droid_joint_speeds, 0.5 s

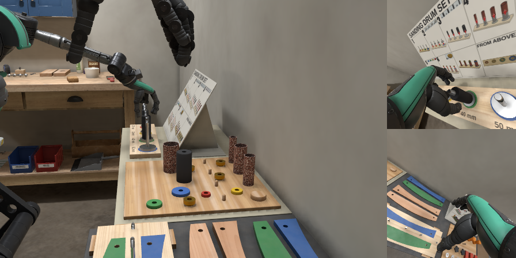R joints 108 88 -66 113 -91 91 -155, 418 -384 414, 0 0 -100, 100 0 0, 96, tips 15 -12 123, 21 106 124, 4 106 125, -13 107 122, -28 104 102. L joints 52 101 -67 105 54 -45 63, 427 571 121, 2 4 -100, -81 -59 -4, 55, tips 15 -12 125, 24 -82 125, 6 -82 125, -10 -40 63, -21 -39 58. Torso joints 288. Base. Camera 439 -808 445, 12 95 -27, 99 -12 1

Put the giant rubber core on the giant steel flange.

[0.00, 0.00, 0.00, 0.00, 0.00, 0.00, 0.00, 0.00, 0.000, 0.000, 0.000, 0.000, 0.000, 0.000, 0.000, 0.000, 0.000, 0.000, 0.000, 0.000, 0.000, 0.000, 0.000, 0.08, -0.20, 0.26, 0.30, -0.04, -0.51, 0.12, 0.39, 0.000, 0.000, 0.000, 0.000, 0.000, 0.000, 0.000, 0.000, 0.000, 0.000, 0.000, 0.005, -0.001, 0.000, 0.002, 0.000, 0.000, 0.000, 0.000]
